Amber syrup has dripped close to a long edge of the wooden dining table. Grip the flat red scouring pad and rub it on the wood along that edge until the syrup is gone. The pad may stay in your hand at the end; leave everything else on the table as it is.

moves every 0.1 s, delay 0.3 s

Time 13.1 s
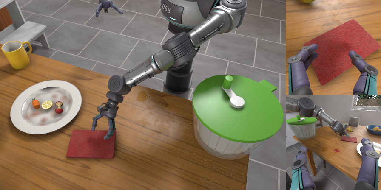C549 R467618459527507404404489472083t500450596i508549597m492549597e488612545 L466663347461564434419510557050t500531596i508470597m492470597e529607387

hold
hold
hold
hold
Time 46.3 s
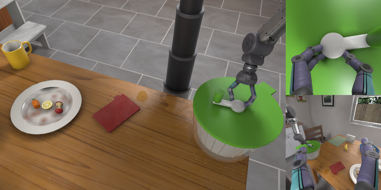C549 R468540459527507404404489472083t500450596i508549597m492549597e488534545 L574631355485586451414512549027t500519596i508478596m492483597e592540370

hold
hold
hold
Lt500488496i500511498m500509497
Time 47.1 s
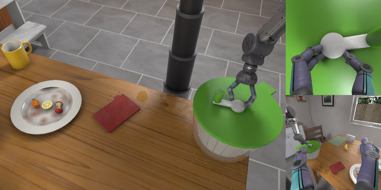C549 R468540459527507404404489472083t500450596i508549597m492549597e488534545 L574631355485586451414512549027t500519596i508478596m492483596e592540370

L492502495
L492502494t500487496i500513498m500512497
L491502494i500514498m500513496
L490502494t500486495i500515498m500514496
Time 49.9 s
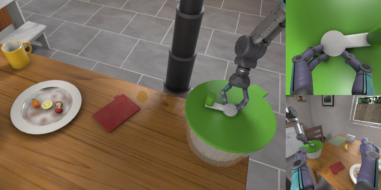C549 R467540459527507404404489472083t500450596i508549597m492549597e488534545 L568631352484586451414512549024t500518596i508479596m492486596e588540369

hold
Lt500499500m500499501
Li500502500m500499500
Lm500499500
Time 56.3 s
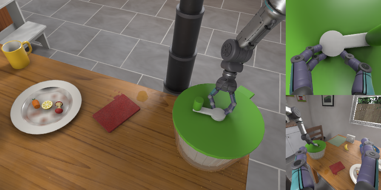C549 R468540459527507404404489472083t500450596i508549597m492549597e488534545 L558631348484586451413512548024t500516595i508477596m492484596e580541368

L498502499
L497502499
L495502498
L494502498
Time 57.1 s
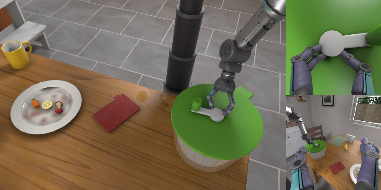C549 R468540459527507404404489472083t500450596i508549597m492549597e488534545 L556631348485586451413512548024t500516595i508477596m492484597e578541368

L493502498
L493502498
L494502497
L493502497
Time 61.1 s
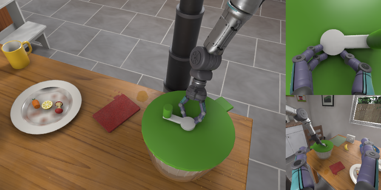C549 R467540459527507404404489472083t500450596i508549597m492549597e488534545 L535631340484586451413512549023t500517595i508479597m492486596e561543371

Lt500498500m500501500
Lt500497500
hold
Lt500498500
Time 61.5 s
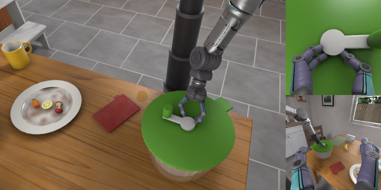C549 R467540459527507404404489472083t500450596i508549597m492549597e488534545 L535631340484586451413511549023t500517595i508479597m492485596e561543371

Lt500499500m500499500
Li500504500
Lt500500501
Lt500501500
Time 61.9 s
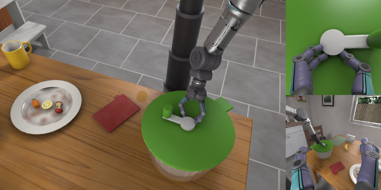C549 R467540459527507404404489472083t500450596i508549597m492549597e488534545 L535631340484586451413511549023t500516596i508478597m492486596e561543371

L501501501m500498500
L502500502t500502500m500497501
L502499502
L502497503t500502501
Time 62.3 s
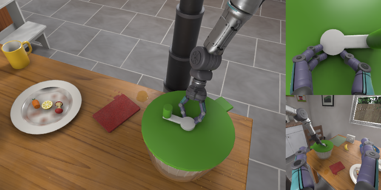C549 R467540459527507404404489472083t500450596i508549597m492549597e488534545 L535631340484586451413511549023t500517596i508478597m492485596e561543371

L502494503m500499500
L501490501
L500488499
L498488494t500499500
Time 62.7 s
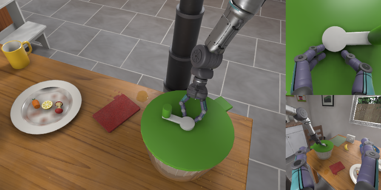C549 R467540459527507404404489472083t500450596i508549597m492549597e488534545 L536630342484586452413511549025t500519596i508482597m492483597e562542370

L494489488
L491493482
L487497477
L484499478
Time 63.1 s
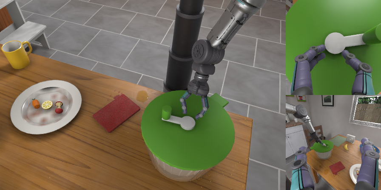C549 R467540459527507404404489472083t500450596i508549597m492549597e488534545 L536626340484586452413511549026t500519597i508482597m492482597e563538368

L482499483
L480499490
L478500498
L480500504
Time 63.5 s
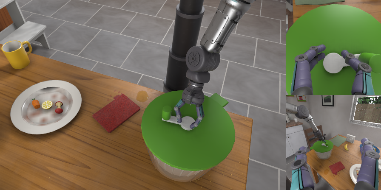C549 R467540459527507404404489472083t500450596i508549597m492549597e488534545 L530624331484586452413511549025t500519597i508482597m492482597e557538370

L485500509
L493500511
L499500512
L502500511
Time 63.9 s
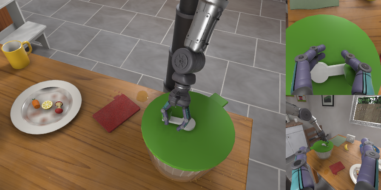C549 R467540459527507404404489472083t500450596i508549597m492549597e488534545 L521624330484586452414511549025t500519597i508482597m492482597e547541376

L503500510t500500499
L504500509
L505500508
L505499507
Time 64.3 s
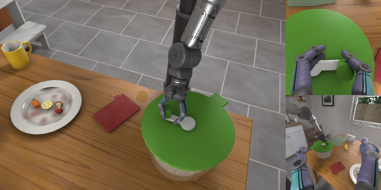C549 R467540459527507404404489472083t500450596i508549597m492549597e488534545 L520624335484586452413511549025t500519597i508482597m492482597e547539375

L505499508
L506500508
L505500507
L505500506
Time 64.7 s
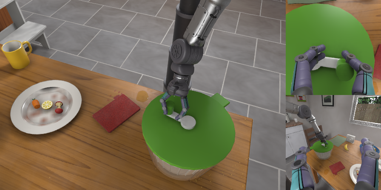C549 R467540459527507404404489472083t500450596i508549597m492549597e488534545 L522624339484586452413511549025t500519596i508482597m492482597e549538373

L505500505
L504499504
L503499503
L502500502t500499501
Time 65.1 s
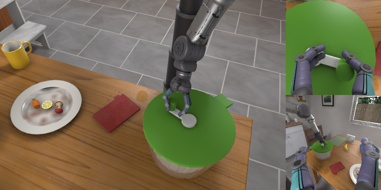C549 R467540459527507404404489472083t500450596i508549597m492549597e488534545 L524624342484586452413511549026t500519596i508482597m492482597e551537372

hold
L499499500
L496497498
L493492495
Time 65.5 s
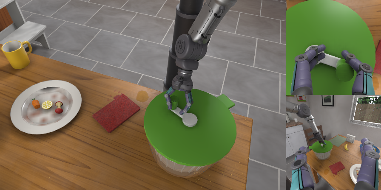C549 R467540459527507404404489472083t500450596i508549597m492549597e488534545 L525624343484586452413511549025t500519596i508482597m492482597e552536371

L491487494
L492488495t500500499
hold
L499498499
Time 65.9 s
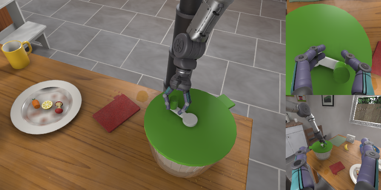C549 R467540459527507404404489472083t500450596i508549597m492549597e488534545 L523622341484586452413511549025t500518597i508482597m492482597e551535371

hold
hold
hold
hold
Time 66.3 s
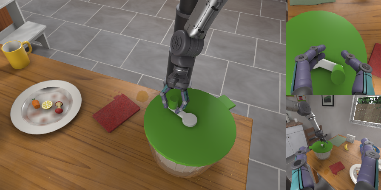C549 R467540459527507404404489472083t500450596i508549597m492549597e488534545 L521620340484586452413511549025t500518596i508482597m492482597e550532371

hold
hold
hold
hold
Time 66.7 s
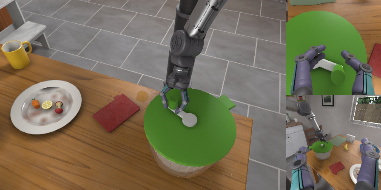C549 R467540459527507404404489472083t500450596i508549597m492549597e488534545 L521620340484586452413511549025t500518596i508482597m492482597e550532371

hold
hold
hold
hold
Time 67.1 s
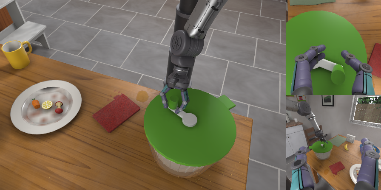C549 R467540459527507404404489472083t500450596i508549597m492549597e488534545 L521620340484586452413511549025t500518596i508482597m492482597e550532371

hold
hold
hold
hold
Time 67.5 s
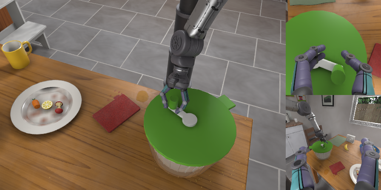C549 R467540459527507404404489472083t500450596i508549597m492549597e488534545 L521620340484586452413511549025t500518596i508482597m492482597e550532371

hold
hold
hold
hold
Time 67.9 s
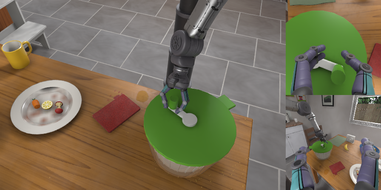C549 R467540459527507404404489472083t500450596i508549597m492549597e488534545 L521620340484586452413511549025t500518596i508482597m492482597e550532371

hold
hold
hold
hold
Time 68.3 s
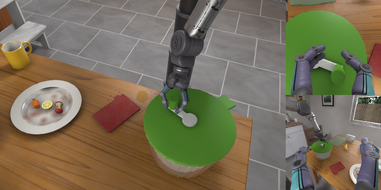C549 R467540459527507404404489472083t500450596i508549597m492549597e488534545 L521620340484586452413511549025t500518596i508482597m492482597e550532371

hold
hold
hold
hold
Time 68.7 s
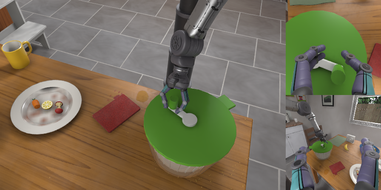C549 R467540459527507404404489472083t500450596i508549597m492549597e488534545 L521620340484586452413511549025t500518596i508482597m492482597e550532371

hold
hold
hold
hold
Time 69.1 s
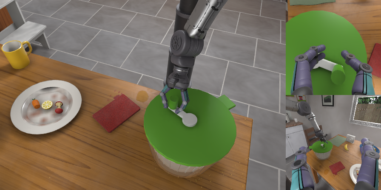C549 R467540459527507404404489472083t500450596i508549597m492549597e488534545 L521620340484586452413511549025t500518596i508482597m492482597e550532371

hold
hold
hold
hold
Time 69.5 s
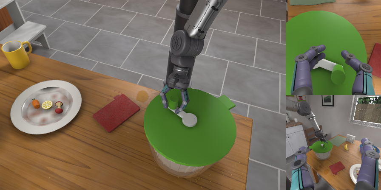C549 R467540459527507404404489472083t500450596i508549597m492549597e488534545 L521620340484586452413511549025t500518596i508482597m492482597e550532371

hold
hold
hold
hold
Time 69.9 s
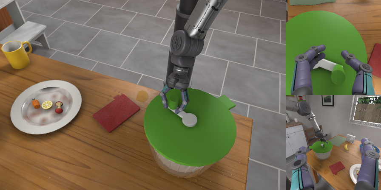C549 R467540459527507404404489472083t500450596i508549597m492549597e488534545 L521620340484586452413511549025t500518596i508482597m492482597e550532371

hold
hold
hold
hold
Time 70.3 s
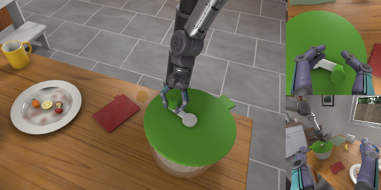C549 R467540459527507404404489472083t500450596i508549597m492549597e488534545 L521620340484586452413511549025t500518596i508482597m492482597e550532371

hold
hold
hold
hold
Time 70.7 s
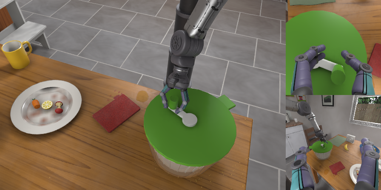C549 R467540459527507404404489472083t500450596i508549597m492549597e488534545 L521620340484586452413511549025t500518596i508482597m492482597e550532371

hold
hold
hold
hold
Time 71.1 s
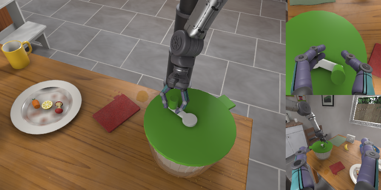C549 R467540459527507404404489472083t500450596i508549597m492549597e488534545 L521620340484586452413511549025t500518596i508482597m492482597e550532371

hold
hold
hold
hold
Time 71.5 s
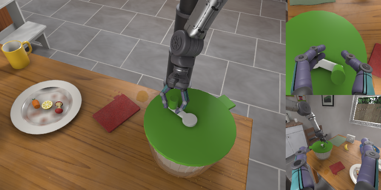C549 R467540459527507404404489472083t500450596i508549597m492549597e488534545 L521620340484586452413511549025t500518596i508482597m492482597e550532371

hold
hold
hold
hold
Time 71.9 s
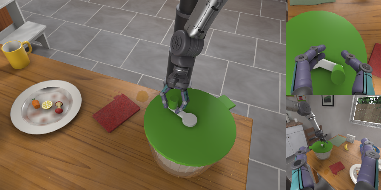C549 R467540459527507404404489472083t500450596i508549597m492549597e488534545 L521620340484586452413511549025t500518596i508482597m492482597e550532371

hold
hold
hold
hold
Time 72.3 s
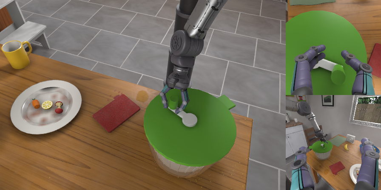C549 R467540459527507404404489472083t500450596i508549597m492549597e488534545 L521620340484586452413511549025t500518596i508482597m492482597e550532371

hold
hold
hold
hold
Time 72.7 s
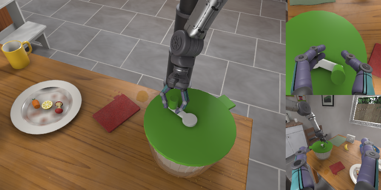C549 R467540459527507404404489472083t500450596i508549597m492549597e488534545 L521620340484586452413511549025t500518596i508482597m492482597e550532371

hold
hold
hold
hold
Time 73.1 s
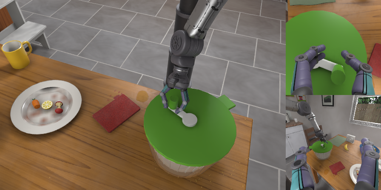C549 R467540459527507404404489472083t500450596i508549597m492549597e488534545 L521620340484586452413511549025t500518596i508482597m492482597e550532371

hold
L499495501500501500500
L496490502500502501500t500502500i500498500m500498500
L489485505499503502500t500506500i500495500m500495500
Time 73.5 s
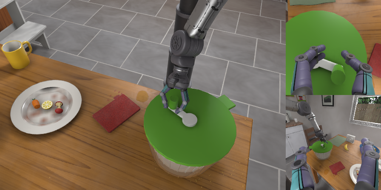C549 R467540459527507404404489472083t500450596i508549597m492549597e488534545 L521620340484586452413511549025t500518596i508482597m492482597e550532371

L481481510499505502500t500509500i500491500m500491500
L471481518499506503500t500511500i500489500m500489500
L463484525498507503500t500512500i500488500m500488500
L460488530498508504500t500512500i500488500m500488500
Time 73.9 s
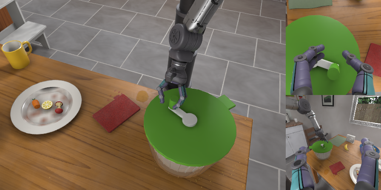C549 R468540459527507404404489472083t500450596i508549597m492549597e488534545 L518615342481585452415510552030t500521596i508480597m492480597e550529371

L460492532498509504500t500512500i500488500m500488500
L460496533498508504500t500512500i500488499m500488499
L461498533498508504500t500511500i500488499m500488499
L463499533498508503500t500508501i500490500m500490500
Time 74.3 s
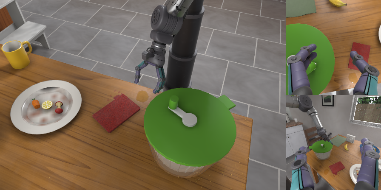C549 R467540459527507404404489472083t500450596i508549597m492549597e488534545 L502609353471583452421508561057t500535596i508466597m492466597e543525374

L466500531498507503500t500506500
L472501527499506503500i500497500m500497500
L479500521499505502500
L486500514499503502500
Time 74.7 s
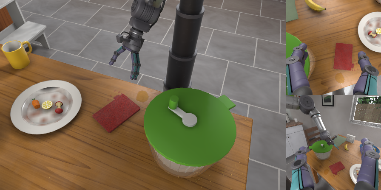C549 R467540459527507404404489472083t500450596i508549597m492549597e488534545 L485608367461580453428506570083t500548596i508452597m492452597e533527382

L492500508499502501500
L497500504
hold
hold
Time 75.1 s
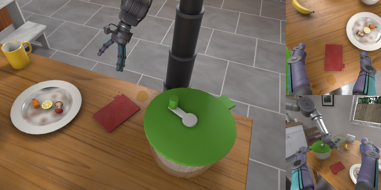C549 R467540459527507404404489472083t500450596i508549597m492549597e488534545 L476608375456578455433505574083t500550596i508451597m492451597e528530389

hold
hold
hold
Lt500502499i500498499m500498499
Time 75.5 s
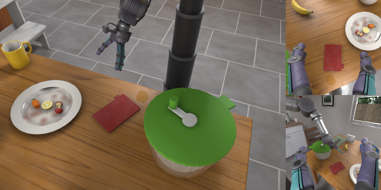C549 R467540459527507404404489472083t500450596i508549597m492549597e488534545 L476608376456578455433505574083t500550596i508451597m492451597e528530390

Lt500509496i500491496m500491496
Lt500517489i500483489m500483489
Lt500520485i500480485m500480485
Lt500516486i500485486m500484486
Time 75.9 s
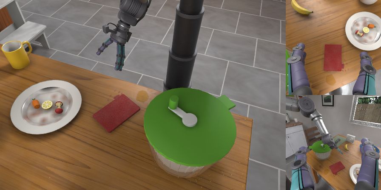C549 R467540459527507404404489472083t500450596i508549597m492549597e488534545 L476608376456578455433505574083t500551596i508450596m492450596e528530389

Lt500509491m500490491
hold
hold
hold
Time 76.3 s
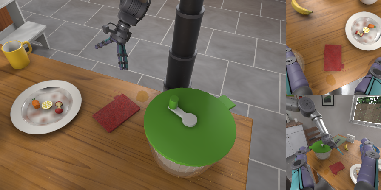C549 R467540459527507404404489472083t500450596i508549597m492549597e488534545 L476608376456578455433505574083t500571581i508432585m492431584e528530389

Li500497497
hold
R500501500 L500501500
R500505500e500505500 L500505500e500505500
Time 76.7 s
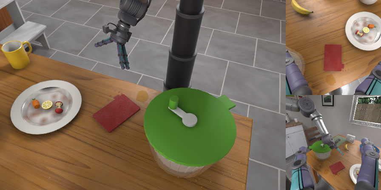C549 R467540459527507404404489472083t500450596i508549597m492549597e488534545 L476608376456578455433505574083t500573578i508429582m492427580e528530389

R500510500e500511500 L500510500e500510500
R500514500e500516500 L500514500e500514500
R501518500e500519500 L500518500e500518500
R501523500e500521500 L500523500e500523500
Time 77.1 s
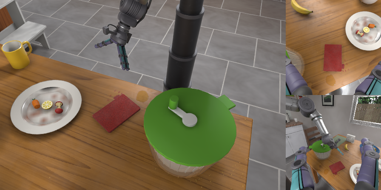C549 R467542459527507404404489472083t500450596i508549597m492549597e488535545 L476610376456578455433505574083t500573578i508427580m492427580e528531390

R500527500e500523500 L500527500e500527501
R500526500e500523500 L500526500e500526501
R500523500e500523500 L500523500e500523500
R500523500e500523500 L501523500e500523500
